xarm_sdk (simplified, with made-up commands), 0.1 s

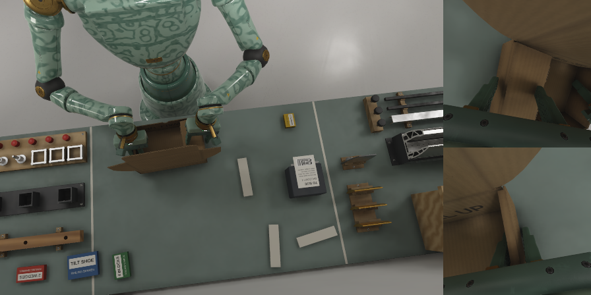R 481 -119 24, 47 1 -88, 2 -100 0, 19. L 463 113 79, 22 -30 -93, 1 -95 31, 64. Base. Camera 777 156 1160, -24 4 -97, 16 99 0
right.set_servo_cartesian([481.3, -119.3, 23.7, -179.7, -27.9, 0.7])
right.set_gripper_position(150)
left.set_servo_cartesian([463.3, 112.5, 79.2, 161.5, -11.9, 4.7])
left.set_gripper_position(492)
base.move(0.0, 0.0, 0.0)

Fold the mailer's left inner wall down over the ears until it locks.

right.set_servo_cartesian([481.4, -118.9, 19.4, -179.5, -28.3, 0.6])
left.set_servo_cartesian([471.0, 110.2, 66.1, 171.7, -15.7, 3.2])
left.set_gripper_position(430)
base.move(0.0, 0.1, 0.0)
